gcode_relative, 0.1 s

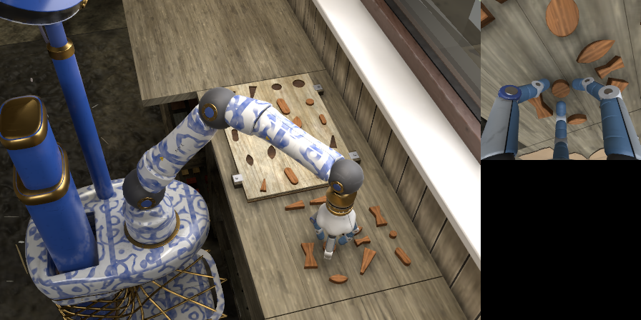R 478 -276 825, 0 0 -100, 49 -87 0, 42, tips 0 -29 147, 25 15 147, -25 15 147. Base. Camera 90 -921 1943, 16 64 -75, 97 -25 0

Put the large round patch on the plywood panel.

G91 G1 X0.2 Y0.0 Z-2.7 A0.0 B0.0 C0.0 S42.2
